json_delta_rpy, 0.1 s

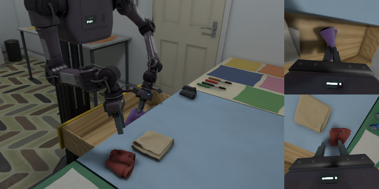R 481 -219 912, 25 0 -97, 54 -83 14, 42. L 276 167 735, 4 -50 -87, -3 -87 50, 8. Base. Camera 984 -766 1425, -53 72 -45, 80 60 2

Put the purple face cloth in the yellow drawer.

{"left": {"position": {"x": -0.4, "y": 6.0, "z": -6.8}, "grip": 0.04}}
